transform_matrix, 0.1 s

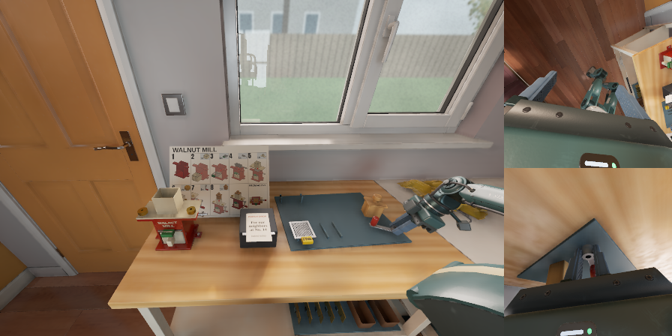R 321 -657 28, 29 30 -91, -73 69 -1, 20. L 268 469 427, 0 0 -100, 50 -87 0, 110. Base. Head -21 29. Camera 114 -33 498, 82 -32 -48, -36 -93 0
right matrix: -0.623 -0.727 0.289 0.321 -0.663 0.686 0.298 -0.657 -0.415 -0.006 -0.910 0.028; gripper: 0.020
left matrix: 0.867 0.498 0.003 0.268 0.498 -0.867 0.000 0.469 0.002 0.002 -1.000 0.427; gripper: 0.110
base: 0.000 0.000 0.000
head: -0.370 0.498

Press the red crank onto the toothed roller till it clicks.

right matrix: -0.551 -0.782 0.292 0.326 -0.714 0.623 0.320 -0.642 -0.432 -0.032 -0.901 0.045; gripper: 0.010
left matrix: 0.867 0.498 0.003 0.268 0.498 -0.867 -0.001 0.469 0.002 0.002 -1.000 0.426
